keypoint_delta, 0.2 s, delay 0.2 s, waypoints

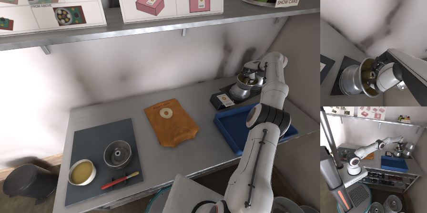R 639 608 762, 33 94 10, -7 -8 99, 22, tips 21 40 176, 35 88 178, 9 80 176, -14 61 79, -31 60 72. Base. Head 26 50. Camera 1646, 0 77 64, 100 0 0

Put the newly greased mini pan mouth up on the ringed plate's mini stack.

R500508499499499516501502487t503528491i496478491m500495498r500499500l501499500 B500500500 E498499
